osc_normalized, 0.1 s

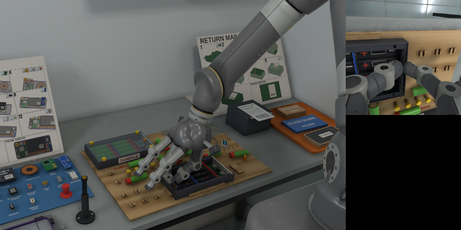R 489 107 57, 0 32 -95, -3 95 32, 0, tips 0 -12 176, 30 95 176, 0 9 178, -30 95 176. Camera -261 594 720, 75 -47 -47, -49 -87 7

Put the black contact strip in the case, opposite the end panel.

[-0.001, 0.005, -0.003, -0.002, 0.017, 0.000, 1.00, 0.000, 0.000, 0.000, 0.000, 0.000, 0.000, 0.000, 0.000, 0.000, 0.000, 0.000, 0.000]
